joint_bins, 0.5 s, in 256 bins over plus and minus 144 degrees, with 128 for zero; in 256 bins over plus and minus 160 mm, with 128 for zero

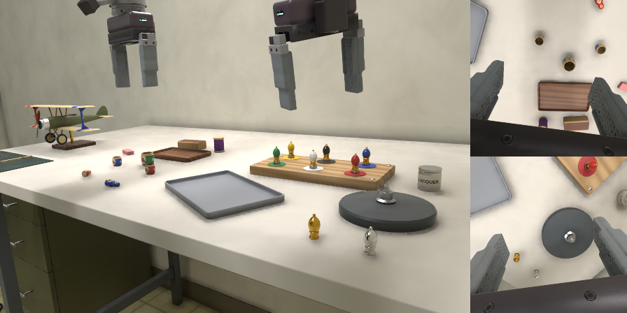R joints -4 28 25 80 0 36 120, 544 -151 163, 18 1 -98, 89 -43 16, 94. L joints 6 22 24 85 0 49 -6, 485 234 189, 0 0 -100, 0 100 0, 94. Torso joints 690. Camera 103 -427 188, 68 70 -21, 71 -71 -4

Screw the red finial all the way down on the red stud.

done
